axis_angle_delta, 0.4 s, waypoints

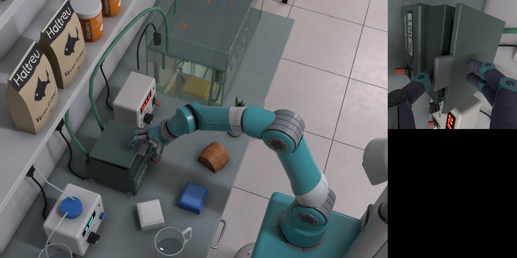R 581 -1 175, 61 15 -78, 76 18 63, 34, tips 0 -25 123, 10 23 123, -10 23 123. Camera 188 786 1526, 16 -55 -82, -94 -35 4

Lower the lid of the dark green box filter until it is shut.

position: 0.1 0.0 -3.2; rotation: 0.02 0.77 0.63 1.2; gripper: 3.2; thumb: 0.0 0.1 0.0; index: 0.0 0.0 0.0; middle: 0.0 0.0 0.0
